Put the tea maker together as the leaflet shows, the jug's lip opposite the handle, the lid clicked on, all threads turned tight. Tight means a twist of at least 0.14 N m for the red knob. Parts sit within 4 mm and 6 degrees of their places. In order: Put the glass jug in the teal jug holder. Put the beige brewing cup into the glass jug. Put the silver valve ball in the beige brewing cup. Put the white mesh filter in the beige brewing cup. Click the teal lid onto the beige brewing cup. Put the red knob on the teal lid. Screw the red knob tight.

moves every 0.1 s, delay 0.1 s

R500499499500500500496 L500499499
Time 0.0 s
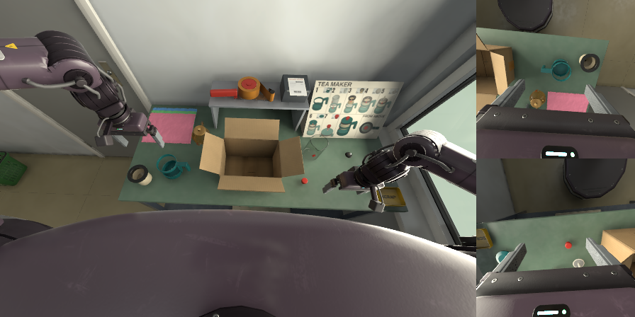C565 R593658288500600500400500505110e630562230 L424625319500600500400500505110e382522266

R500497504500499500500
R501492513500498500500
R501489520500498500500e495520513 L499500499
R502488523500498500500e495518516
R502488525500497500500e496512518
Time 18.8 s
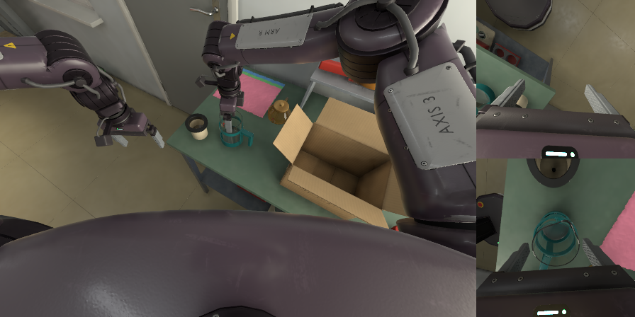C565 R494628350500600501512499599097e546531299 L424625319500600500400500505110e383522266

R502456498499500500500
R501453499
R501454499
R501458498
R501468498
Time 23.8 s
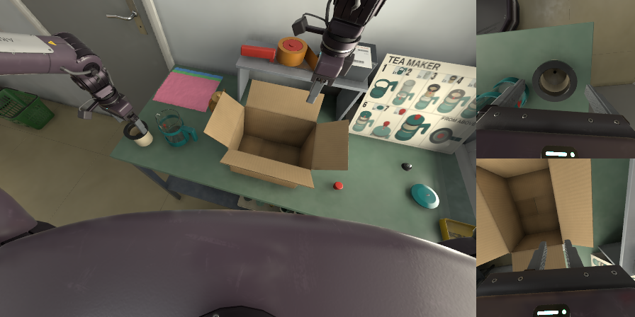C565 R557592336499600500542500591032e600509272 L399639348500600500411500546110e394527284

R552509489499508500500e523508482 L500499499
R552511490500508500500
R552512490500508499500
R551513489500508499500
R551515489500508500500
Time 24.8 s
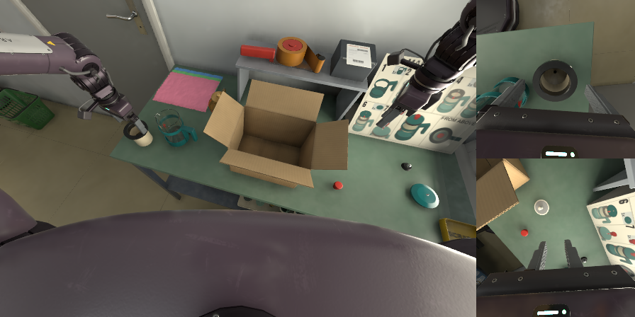C565 R613609325500600500569501573032e622525252 L399638349500600500412500547110e394527284

R544527490501509499500e510524495
R543529491501508499500e509527497
R542530491500509500500e507527498
R542530490500509500500e504523503
R542530490500509499500e502521505
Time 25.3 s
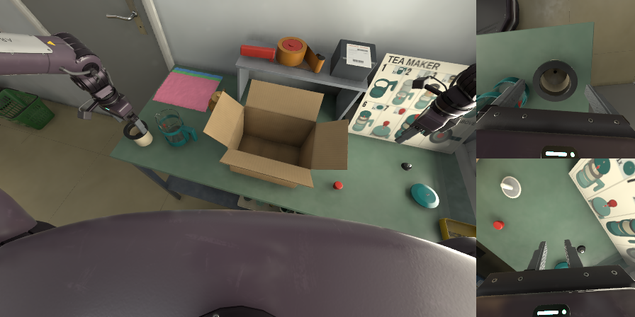C565 R637625320499600500580501560032e627539249 L399638349500600500412500547110e393527284

R542530491501509499500
R542530491501509499500
R541529491501509499500e495517517
R538529492500509500500e494521522
R533530492500509500500e491523525
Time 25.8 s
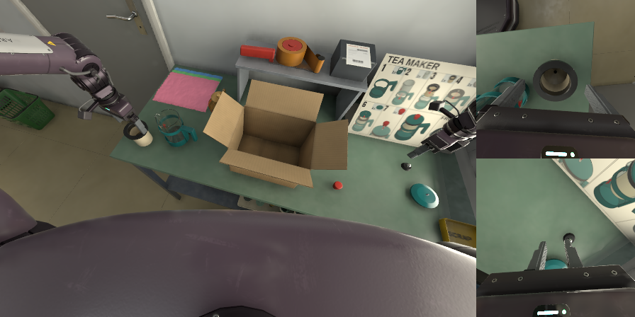C565 R661642315499600500589501545032e626549256 L399638349500600500412500547110e393527284

R520525496501506499500e492520518
R507520497501503499500
R501510499
R499502499
hold
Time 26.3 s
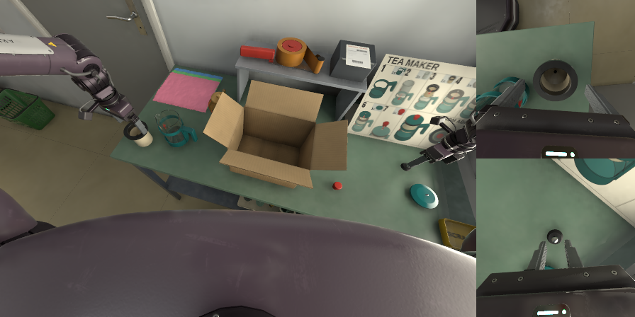C565 R669654314500600500593500538032e623556260 L399639349500600500412500547110e393527284

hold
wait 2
R498498499
R497497499 L499499498
hold
hold
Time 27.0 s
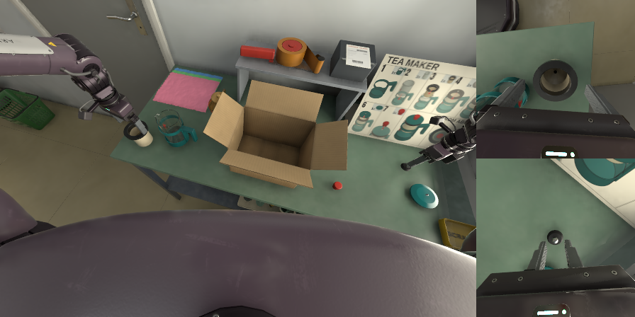C565 R668654314500600500592500538032e624555260 L399639348500600500412500547110e393527284

hold
L499506499
L500513499
L500515500
L500514500
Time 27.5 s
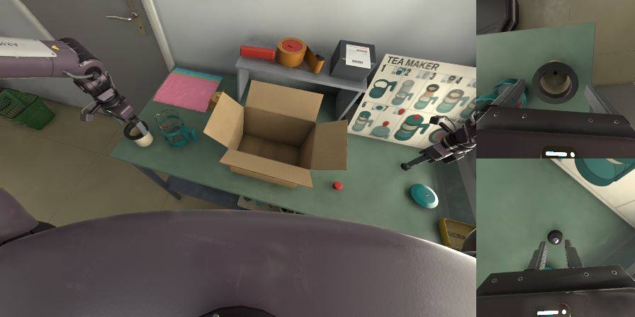C565 R668654314500600500592500538032e624555260 L399643348500600500411500546110e394530286

L500512499
L499509499500500500471
L499505499
hold
hold
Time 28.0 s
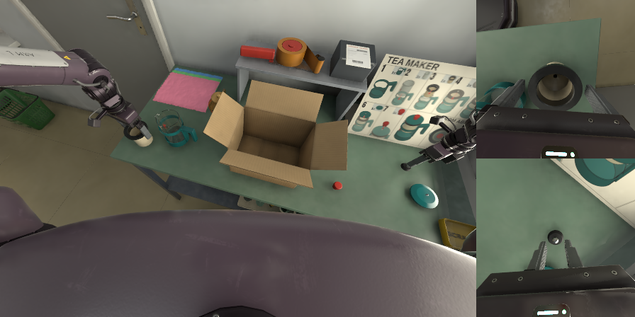C565 R668654314500600500592500538032e624555260 L399648349500600500411500547110e394532287

hold
hold
hold
hold
hold
L499490499501501499500
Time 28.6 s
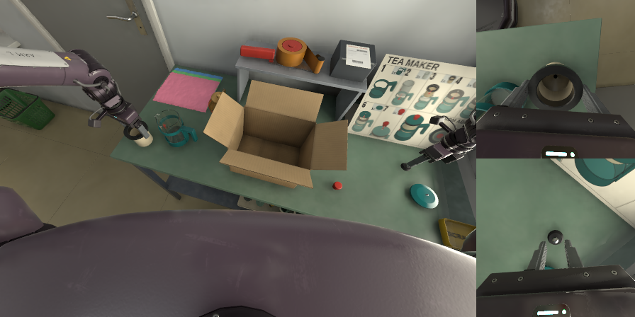C565 R668654314500600500592500538032e624555260 L399648349500600500411500547090e394532287

L500478499501503499500
L503466498500510500500
L506457497500518500500
R499499499 L509452497500522500500
L512451497500523500500
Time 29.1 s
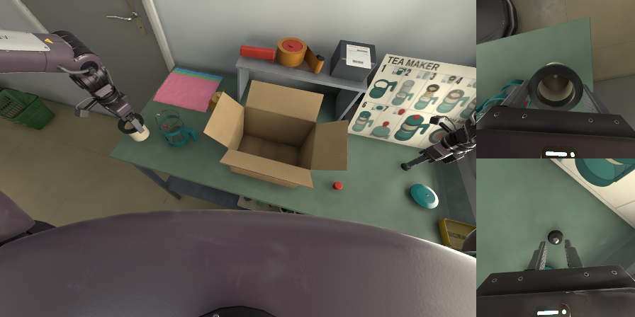C565 R668654314500600500592500538032e624555260 L401632348501600501422500563090e394520281

L516453497500523501500e509478492
L520456498499522501500e508484494
L530466500499522500500e509491501
L540477503500522499500e511497509
L546487505500522500500e514501515
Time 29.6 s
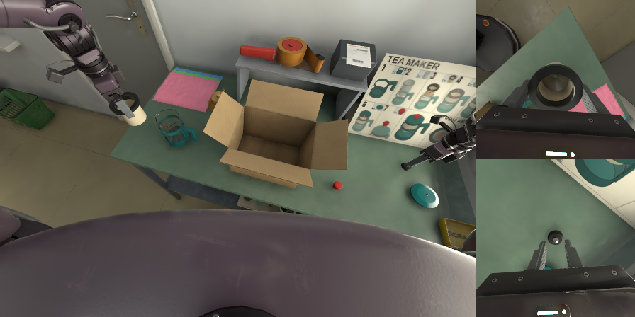C565 R668653314500600500592500538032e624555260 L414609348500600500456500590090e397512278

L547493506500521500500e516504519
L545498506500520500500e519504520
L540502505500518499500e519504519
L525508502500513499500e511509515
L509513500501507499500e503512510
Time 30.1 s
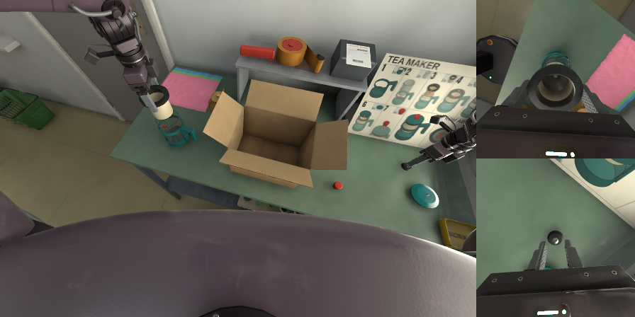C565 R668653314500600500592500538032e623555260 L438607351500600500492500600090e405514286

L500510499
L498503499500500500500
hold
hold
L492502498
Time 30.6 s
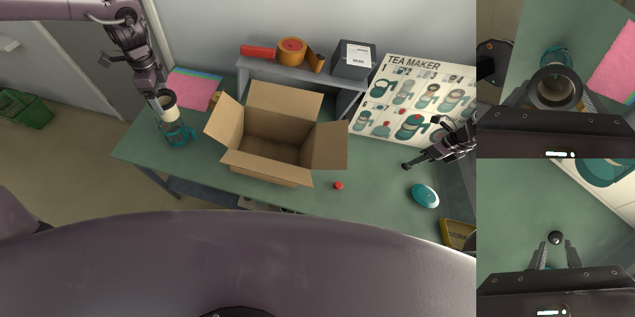C565 R668653314500600500592500538032e624555260 L439611351500600500496500600090e405515287

L485506498
L487510498
L493514498
L497518499
L499520499
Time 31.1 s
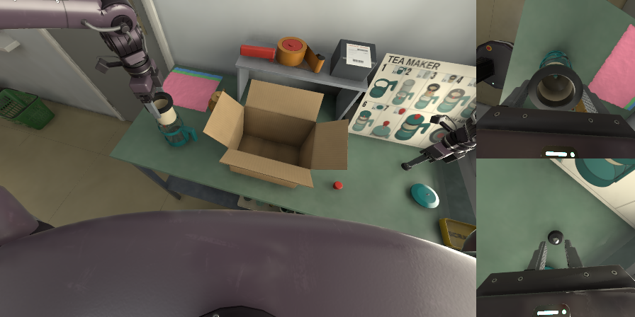C565 R668653314500600500592500538032e624555260 L435616351500600500496500600090e403518288

L500523499
L499526499
L498521499
L498514499
L499511498
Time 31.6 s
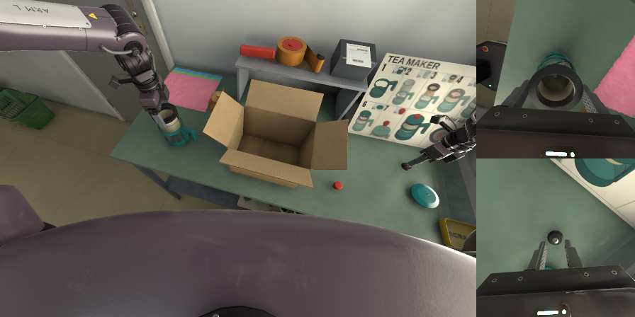C565 R668653314500600500592500538032e624555259 L435628351500600500496500600090e403524291

L500509498
L500505499
hold
hold
L498500499500500500512
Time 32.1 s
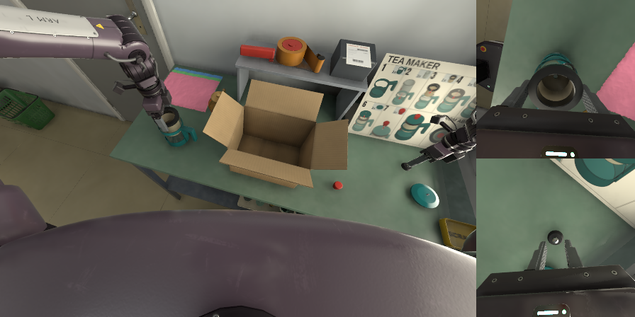C565 R668653314500600500592500538032e624555260 L435632351500600500496500600090e404525292

hold
hold
hold
L499500499
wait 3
R499505498 L499491499
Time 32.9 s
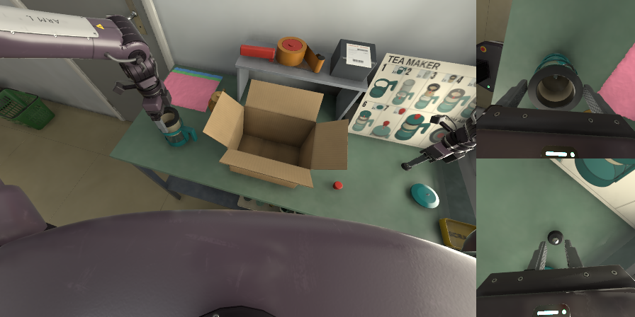C565 R668653314500600500592500538032e624555260 L435632351500600500496500600102e404525292

R499512498 L499482498
R499513499 L499473498
R498511499500500500475 L496468496
R498506498 L485468490
R498501498 L474473484e483491481
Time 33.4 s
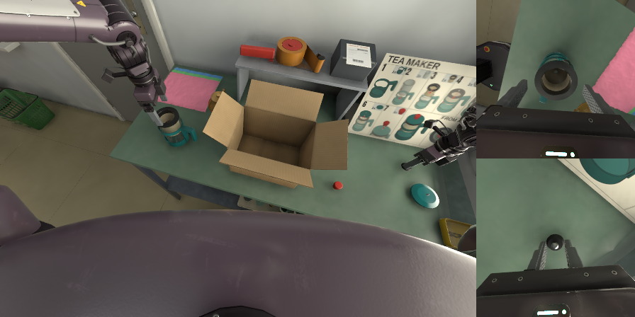C565 R668660314500600500592500538031e622558261 L432618349500600500496500600102e400518286

L470479482e481495480
R498498499 L471484482e484497481
L478488486
L486492491
L492496495
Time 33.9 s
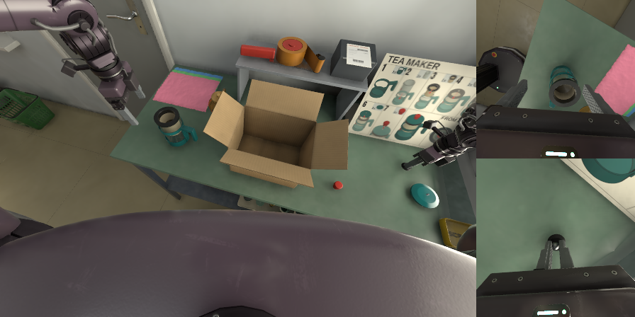C565 R668659314500600500592500538012e623558262 L420609342500600500496500600102e392516275

L497499498
hold
hold
R498489499
R498480497
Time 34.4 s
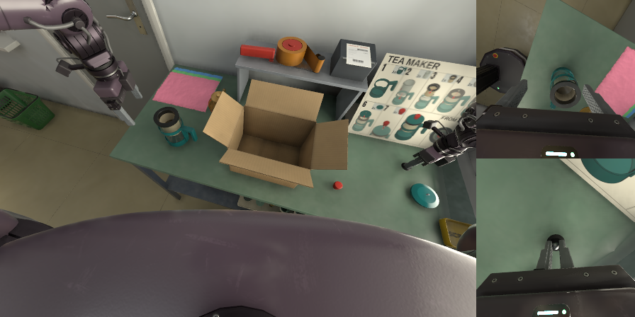C565 R668658314500600500592500538012e623557261 L419609342500600500496500600102e391516275

R498472490
R498468482
R498472473
R497479468
R497486473
